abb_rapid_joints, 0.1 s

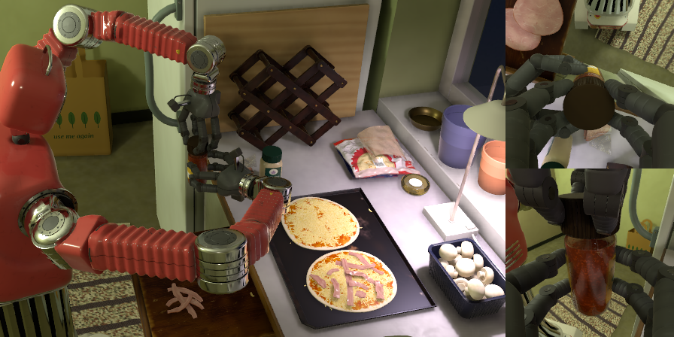R joints 124 57 -123 102 8 66 167, 468 -123 992, -29 95 -14, 96 29 0, 42, tips 18 -28 146, 18 30 146, -18 28 146, -18 -26 146. L joints 152 -10 -121 65 -24 88 148, 466 -113 1058, -9 -1 -100, -1 100 0, 29, tips 19 21 145, 18 -24 145, -18 -25 146, -18 23 146. Torso joints 270. Camera -216 -1250 1966, 48 64 -59, 82 -57 5
T_ROB_R: MoveAbsJ [124.2,57.2,-122.8,101.7,7.8,66.2,167.3], vmax, fine, tool0;
T_ROB_R: g_MoveTo 41.6;
T_ROB_R: Set_thumb [18.4,-27.6,145.9];
T_ROB_R: Set_index [18.4,30.0,146.0];
T_ROB_R: Set_middle [-18.4,28.5,146.0];
T_ROB_R: Set_ring [-18.4,-26.2,145.9];
T_ROB_L: MoveAbsJ [151.9,-9.8,-121.0,65.4,-23.7,88.1,147.7], vmax, fine, tool0;
T_ROB_L: g_MoveTo 29.1;
T_ROB_L: Set_thumb [19.4,21.3,145.4];
T_ROB_L: Set_index [18.4,-23.7,145.4];
T_ROB_L: Set_middle [-18.4,-24.5,145.7];
T_ROB_L: Set_ring [-18.4,23.3,145.5];
Set_torso [270.2];

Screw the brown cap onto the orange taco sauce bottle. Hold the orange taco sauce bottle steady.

T_ROB_R: MoveAbsJ [124.3,57.2,-122.8,101.7,7.8,66.2,167.3], vmax, fine, tool0;
T_ROB_R: g_MoveTo 26.8;
T_ROB_R: Set_thumb [18.4,7.0,130.1];
T_ROB_R: Set_index [18.4,-19.9,119.5];
T_ROB_R: Set_middle [-18.4,-20.1,118.9];
T_ROB_R: Set_ring [-18.4,19.5,120.0];
T_ROB_L: MoveAbsJ [148.9,-9.7,-116.4,64.1,-29.4,91.2,128.7], vmax, fine, tool0;
T_ROB_L: g_MoveTo 14.0;
T_ROB_L: Set_thumb [17.7,-9.8,130.3];
T_ROB_L: Set_index [21.4,22.2,118.4];
T_ROB_L: Set_middle [-15.4,22.5,117.7];
T_ROB_L: Set_ring [-15.4,-22.7,117.5];
